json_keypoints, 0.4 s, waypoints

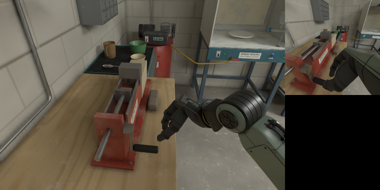R 397 358 157, 0 57 -82, 100 0 0, 35, tips 24 13 149, 25 39 124, 5 96 150, -16 96 146. Camera -37 362 565, 83 12 -55, 14 -99 -1
{"arm": {"points": [396.9, 288.9, 255.0, 369.2, 357.5, 156.6, 424.4, 357.6, 156.6], "thumb": [23.7, 12.9, 148.9], "index": [25.5, 38.7, 124.3], "middle": [5.2, 95.7, 149.9], "ring": [-16.2, 96.4, 145.5]}}

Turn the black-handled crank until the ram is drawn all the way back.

{"arm": {"points": [386.7, 313.5, 205.5, 359.3, 382.2, 107.1, 413.9, 382.2, 107.0], "thumb": [23.9, 13.2, 148.3], "index": [25.4, 36.9, 117.9], "middle": [5.2, 95.5, 150.2], "ring": [-16.3, 96.0, 145.1]}}
